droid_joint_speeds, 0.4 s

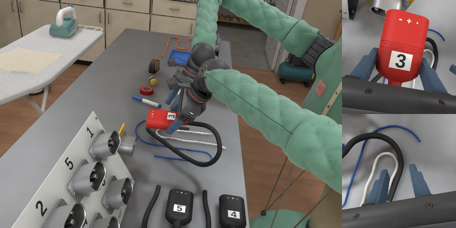R joints 115 38 -116 126 -111 58 73, 688 -45 98, 46 20 -87, 38 -92 -1, 36. L joints 109 55 -104 127 -104 63 73, 698 163 153, 46 -24 -86, -12 -97 21, 69. Torso joints 540. Camera 768 971 652, -7 -86 -50, -100 3 9

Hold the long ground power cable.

[0.00, 0.00, 0.00, 0.00, 0.00, 0.00, -0.01, 0.68, -0.10, -0.07, -0.18, -0.04, -0.37, 0.08, -0.07, 0.46, 0.002]
